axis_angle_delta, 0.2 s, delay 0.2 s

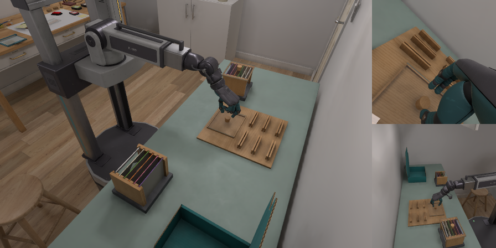R 712 28 70, 1 -6 -100, 100 0 1, 38, tips 15 21 122, 24 74 123, 7 74 123, -9 31 78, -19 32 71. Base. Camera 946 -758 747, -37 63 -69, 87 50 0

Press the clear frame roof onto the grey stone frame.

position: 0.2 -0.2 -2.9; rotation: -0.60 0.80 -0.01 0.5; gripper: 1.8; thumb: 0.1 1.9 -0.5; index: -0.1 -1.0 -0.1; middle: -0.1 -0.9 -0.2; ring: 0.0 -0.1 -0.4; little: 0.1 0.0 -0.3
base: 0.0 0.0 0.0
